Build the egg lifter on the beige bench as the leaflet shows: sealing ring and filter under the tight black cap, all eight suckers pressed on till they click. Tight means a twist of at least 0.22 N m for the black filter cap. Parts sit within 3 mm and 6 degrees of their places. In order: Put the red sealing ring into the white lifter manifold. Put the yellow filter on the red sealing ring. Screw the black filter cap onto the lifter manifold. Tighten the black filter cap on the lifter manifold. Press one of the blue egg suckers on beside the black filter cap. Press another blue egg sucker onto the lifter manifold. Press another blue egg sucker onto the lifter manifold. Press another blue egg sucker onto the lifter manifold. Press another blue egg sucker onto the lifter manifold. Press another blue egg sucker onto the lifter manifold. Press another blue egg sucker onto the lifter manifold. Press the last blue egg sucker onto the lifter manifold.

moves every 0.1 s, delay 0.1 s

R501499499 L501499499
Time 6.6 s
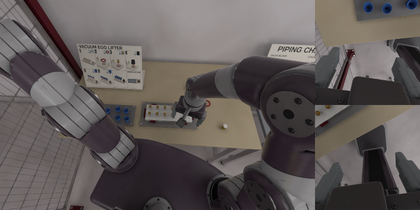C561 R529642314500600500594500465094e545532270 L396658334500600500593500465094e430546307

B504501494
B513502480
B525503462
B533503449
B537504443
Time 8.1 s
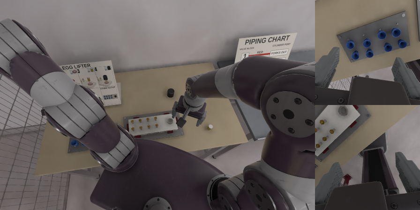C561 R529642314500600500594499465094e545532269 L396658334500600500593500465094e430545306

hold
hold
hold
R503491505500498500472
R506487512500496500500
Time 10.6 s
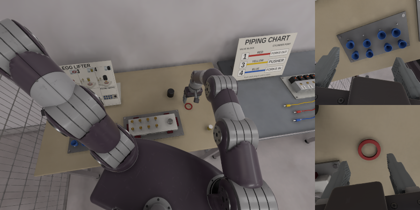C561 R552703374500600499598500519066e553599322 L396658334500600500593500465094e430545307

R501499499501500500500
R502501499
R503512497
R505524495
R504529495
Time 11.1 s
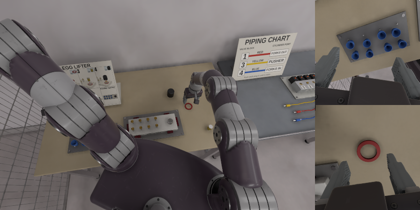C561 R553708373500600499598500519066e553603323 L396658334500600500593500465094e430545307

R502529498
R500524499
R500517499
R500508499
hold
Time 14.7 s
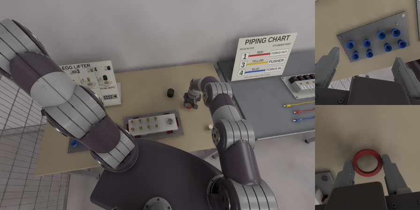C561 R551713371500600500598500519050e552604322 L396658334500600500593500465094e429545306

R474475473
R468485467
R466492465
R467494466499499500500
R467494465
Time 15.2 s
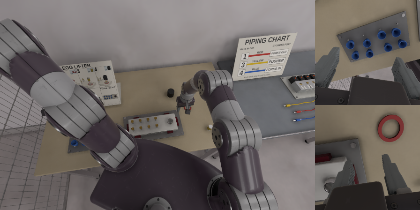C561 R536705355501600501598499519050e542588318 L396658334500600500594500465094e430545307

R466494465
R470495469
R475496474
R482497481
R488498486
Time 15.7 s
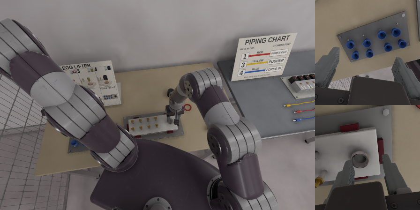C561 R521702342501600500598499520050e531581313 L396658334500600500593500465094e430545307

hold
R499499497
hold
hold
R508498506500500500516
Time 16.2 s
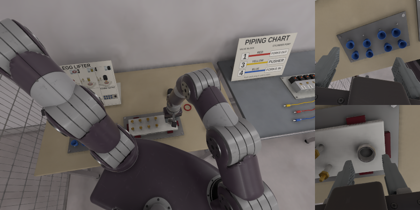C561 R520702340501600500598499520050e529581312 L396658334500600500593500465094e430545307

R517498515
R527501525
R534504531
R538505534
R538506534
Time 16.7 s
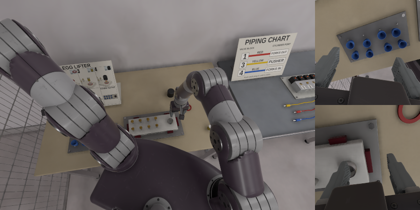C561 R534704353500600499598500520066e541586317 L396658334500600500593500465094e430545307

R538507534
R537507534501500500500
R531505528
R522504519
R512502509
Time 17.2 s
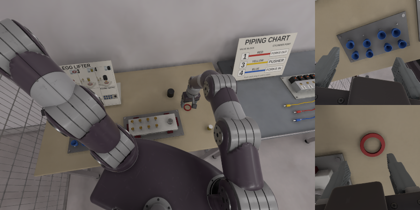C561 R550707369500600499598500520066e552598322 L396658334500600500593500465094e429545306

R504500503
hold
hold
R500508499
R500517500
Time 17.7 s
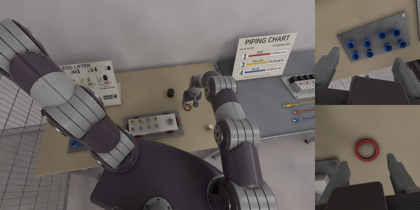C561 R551708370500600500598500520066e552600322 L396658334500600500594500465094e430545307

R500521500
R500520500
R500518499
R501514499
R501508499
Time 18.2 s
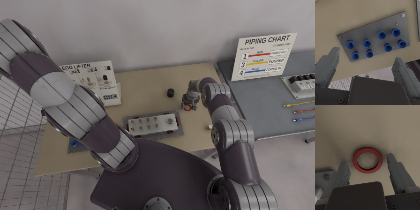C561 R551719370500600500598500520066e552611322 L396658334500600500593500465094e430545307

hold
hold
hold
R500499499500500500485
hold
hold
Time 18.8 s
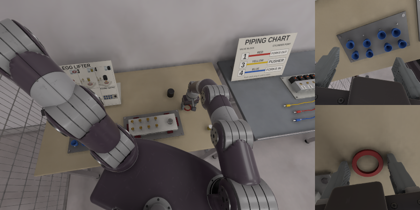C561 R551720370500600500598500520052e552612322 L396658334500600500593500465094e430545307

R501499499500500500497
R501499499500500500490
hold
R501500498500500500508
hold
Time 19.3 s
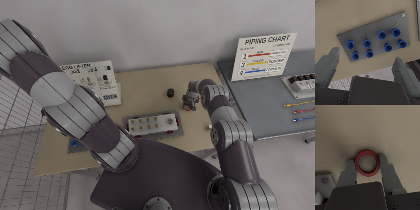C561 R551720370501600500598500520043e552612322 L396658334500600500593500465094e430545307

hold
R500500499
hold
R500499499
hold
hold
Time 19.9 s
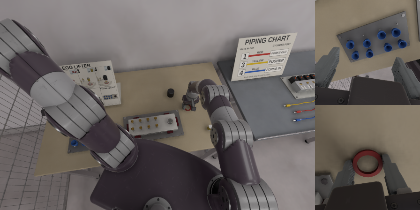C561 R551720370501600499598500520051e552612322 L396658334500600500593500465094e430545307

hold
R500488498
R498475496
R488466487
R477467476
R467475467
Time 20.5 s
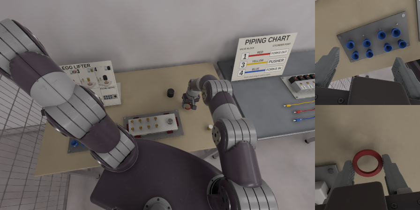C561 R547710367501600500598499520051e549597321 L396658334500600500593500465094e429545306

R462485461
R461492459
R461493461
R466494465e473483491 Le500501500
R472494470
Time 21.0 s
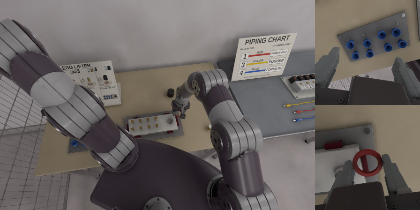C561 R528704348501600500598499520051e535583315 L396658334500600500594500465094e430546307

R479496478
R486497485
R492498492
R498499496
hold
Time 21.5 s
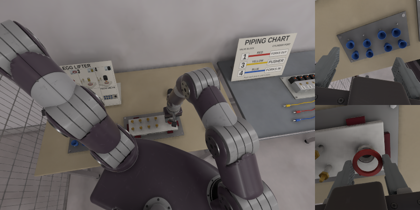C561 R520703340501600500598499520051e529581313 L396658334500600500593500465094e430546307

hold
R500503500
R500507501
R500509501
R500509501
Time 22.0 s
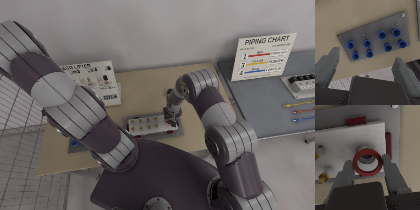C561 R519705340501600499598500520051e529584314 L396658334500600500593500465094e430546307

R500505500
hold
hold
R500501500
R500503500
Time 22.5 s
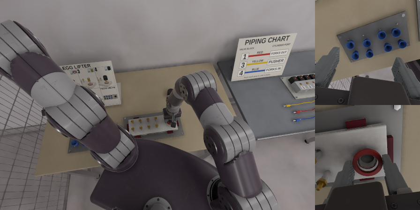C561 R519707341501600499598500520051e529586314 L396658334500600500593500465094e430546307

hold
R500501499
R500501499
R501501499
R501502499
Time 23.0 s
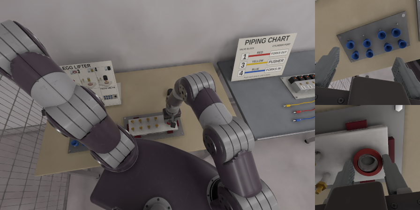C561 R519709341501600499598500520051e529587314 L396658334500600500593500465094e430546307

R501503499
R500504499
R500504499
R500504499
R501504499
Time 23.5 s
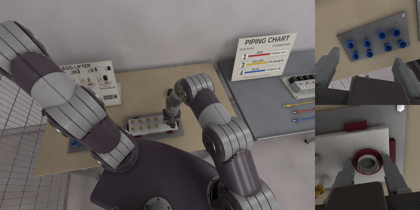C561 R519711341501600499598500520051e529589315 L396658334500600500593500465094e430546307

hold
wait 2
R501500499
R500498499
hold
hold
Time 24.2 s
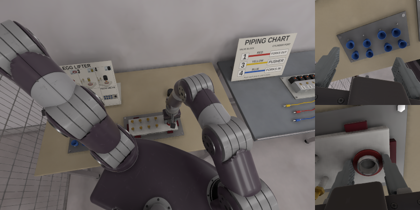C561 R519711341500600499598500520051e529589315 L396658334500600500593500465094e430546307

hold
R501499499500500500513
hold
hold
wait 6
R500497498
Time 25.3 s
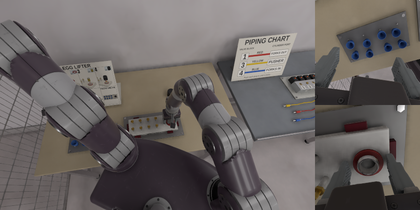C561 R519711341501600499598500520064e529589315 L396658334500600500593500465094e430546307

R500489498
R502479499
R510469498
R520465496
R533477494
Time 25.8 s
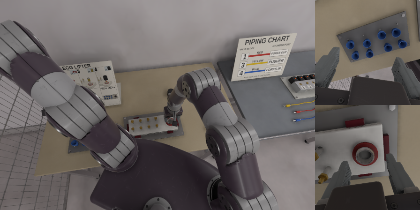C561 R523699341500600500598500520064e532578312 L396658334500600500593500465094e430546307

R544492492500500500500
R549502491
R550504492
R551505492
R550505492
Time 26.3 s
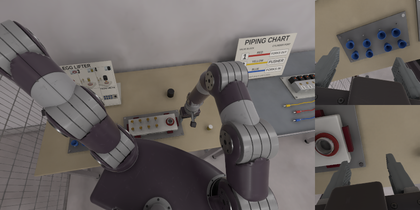C561 R547699337500600500598500520064e549575314 L396658334500600500593500465094e430546307

R550506492
R550505492
R551505492
R548505492
R540505492
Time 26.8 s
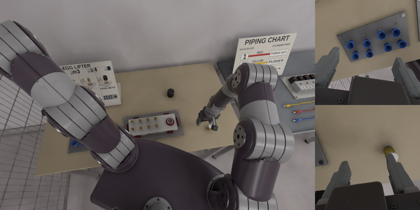C561 R572701334499600500598501520064e569577313 L396658334500600500593500465094e430546307

R529503494
R516501497
R506500498
hold
hold
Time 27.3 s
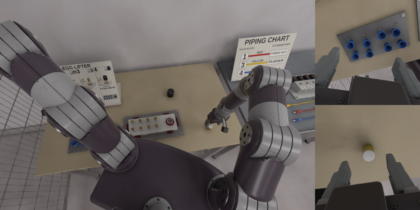C561 R580702333500600500598500520064e574578312 L396658334500600500593500465094e429546307

R502510497500501500480
R503520496
R503521497
R502518498
R501516499
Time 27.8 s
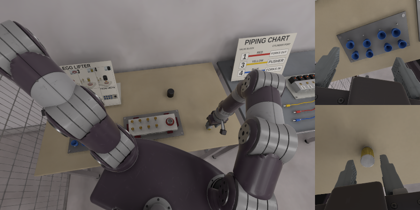C561 R581711332500600499598500519044e575586314 L396658334500600500593500465094e429546307

R500515498
R500508499
hold
R501499500
hold
R501500499500500500477
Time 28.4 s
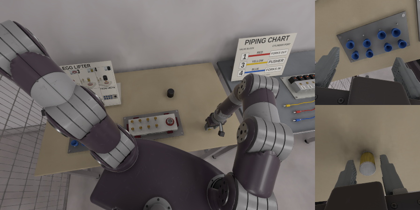C561 R581715332500600499598500519044e576589315 L396658334500600500593500465094e429546307

hold
hold
hold
R500497499
R500488499501500500495
R497478499
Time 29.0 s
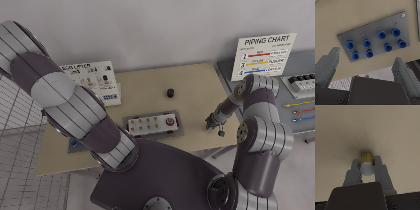C561 R581714332500600499598500519025e575588314 L396658334500600500593500465094e429546307

R485471500
R471470502
R459479504
R451490506
R449496507
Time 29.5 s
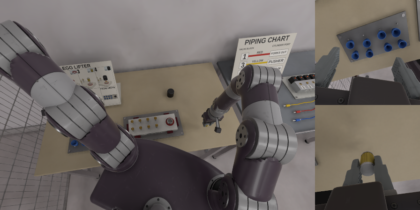C561 R567702334501600500598499519025e562577314 L396658334499600500594500465094e429546307

R449498506
R449498506
R449498505500499501500
R449497505
R449498506
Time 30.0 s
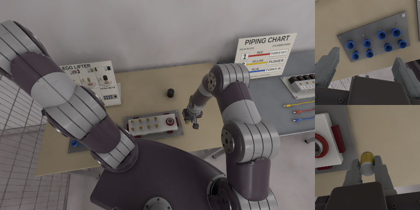C561 R540701337501600500598499520025e542577313 L396658334499600500593501465094e430546307

R455500505
R463501504
R473501503
R481501501
R491500500
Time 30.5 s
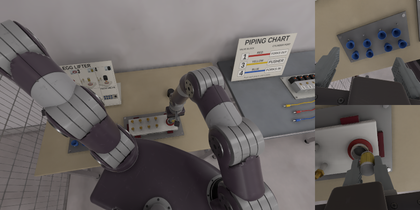C561 R521701340501600500598499520025e530580312 L396658334500600500593500465094e430546307

hold
R500500499
hold
hold
hold
R500501499
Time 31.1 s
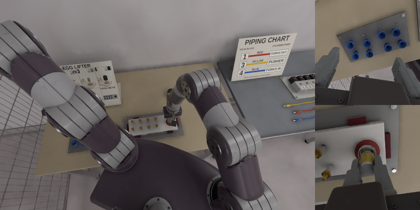C561 R519701340500600500598500520025e530580312 L396658334500600500593500465094e430546307

R500502500
R500503500
R501504499
R501506499
R501507499
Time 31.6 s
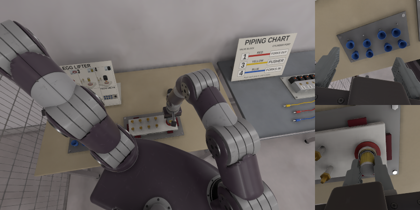C561 R519704341500600500598500520025e529583313 L396658334500600500593500465094e430546307

R500507499
R500507499
hold
R501501498
hold
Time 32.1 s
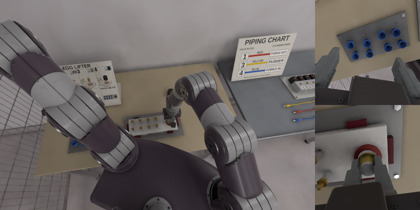C561 R519707341500600500598500520025e529585313 L396658334500600500593500465094e430546307

hold
R501499499500500500519 L511497502500498500470
R501497499 L522496507500495500500
R501488499 L535501512500491500500
R502476499 L544508516500489500500
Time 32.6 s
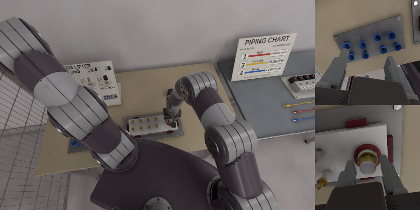C561 R519705341500600500598500520044e529584313 L405658337499600500596500472064e435545308

R509463497 L547513518500489500500
R520456495 L548515517500488500500
R535464492 L548515517501488500500
R547477489 L548515517501488499500
R553485487 L549516518501488499500
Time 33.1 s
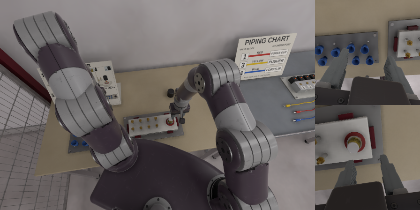C561 R530688339500600501598500520044e536569308 L427665346498600499600501491064e443546316

R555487488 L548516519501488499500
R555488488 L547515520501489499500
R553488488 L546516521501488499500
R543490489 L545516522501488499500
R532492492 L546516523501488499500
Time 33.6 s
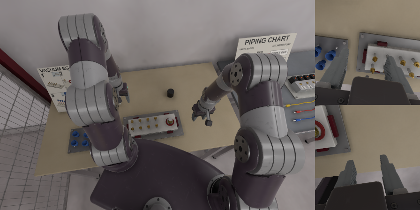C561 R558681333499600500598500520044e557559304 L453675359499600499599501515064e458555330

R518496495 L546516523501488499500
L545515523501488499500
L545516525501488499500
L544516525501489499500
L545516524501488499500
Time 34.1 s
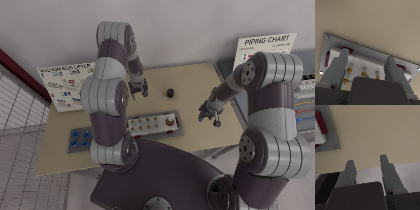C561 R563680332500600500598500520044e560559303 L477684372499600499593501536064e474565339

L545515523501488499500
L546515524501488499500
L545516524501488499500
L546516524501488500500
L545516524501489500500
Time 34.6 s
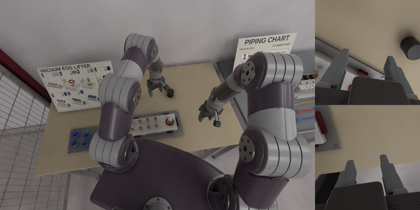C561 R563681332500600500598500520044e560559303 L501693385499600499583502556064e488580345

L546516525501488499500
L544516524501488499500
L535512519501491499500
L526509514501494499500
L514504507502496499500
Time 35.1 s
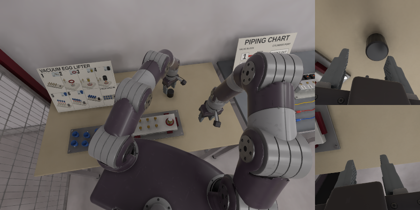C561 R563681331500600500598500520044e559559303 L521700396499600499572502570064e498599347

L504501502
L500499500501500499500
R500499499
hold
hold
hold
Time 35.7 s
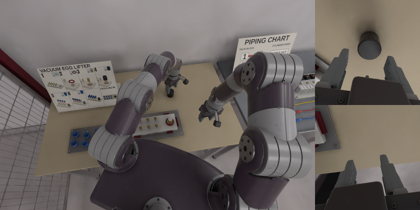C561 R563680331500600500598500520044e560559303 L522701396500600500571500571064e499600347

L500498498
hold
hold
hold
L498503502
L496508505
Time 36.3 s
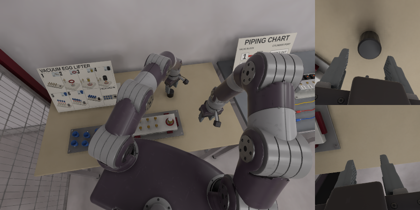C561 R563680332500600500598500520044e560559303 L522700396500600500571500571064e499600347

L497510504
L499510501
L500513499
L500517498
L500519499
